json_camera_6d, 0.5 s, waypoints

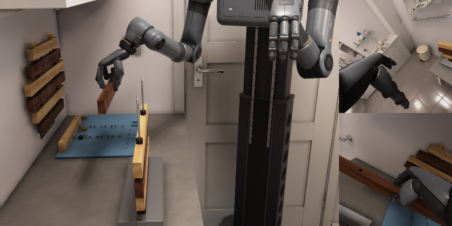R -202 -90 1278, 1 100 10, -100 2 -1, 16, tips 17 30 123, 25 63 124, 6 63 124, -13 42 57. L 265 -154 919, 2 94 33, 23 -32 92, 96, tips 17 13 122, 29 -106 123, 6 -107 125, -18 -107 121. Camera 627, -2 -94 -33
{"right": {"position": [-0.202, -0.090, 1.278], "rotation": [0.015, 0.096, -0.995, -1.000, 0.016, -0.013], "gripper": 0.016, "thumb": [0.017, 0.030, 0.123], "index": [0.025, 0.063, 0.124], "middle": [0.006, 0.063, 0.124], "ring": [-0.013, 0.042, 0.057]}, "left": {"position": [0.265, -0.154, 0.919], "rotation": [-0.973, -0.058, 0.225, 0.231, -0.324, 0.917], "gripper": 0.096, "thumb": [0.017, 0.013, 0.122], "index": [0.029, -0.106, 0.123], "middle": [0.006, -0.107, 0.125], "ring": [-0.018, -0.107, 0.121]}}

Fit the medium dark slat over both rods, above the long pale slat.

{"right": {"position": [-0.128, -0.138, 1.101], "rotation": [0.017, 0.095, -0.995, -1.000, 0.020, -0.015], "gripper": 0.001, "thumb": [0.020, 0.054, 0.114], "index": [0.024, 0.049, 0.119], "middle": [0.006, 0.050, 0.119], "ring": [-0.013, 0.041, 0.057]}, "left": {"position": [0.265, -0.154, 0.919], "rotation": [-0.973, -0.059, 0.224, 0.230, -0.325, 0.917], "gripper": 0.096, "thumb": [0.017, 0.013, 0.122], "index": [0.029, -0.106, 0.123], "middle": [0.006, -0.107, 0.125], "ring": [-0.018, -0.107, 0.121]}}
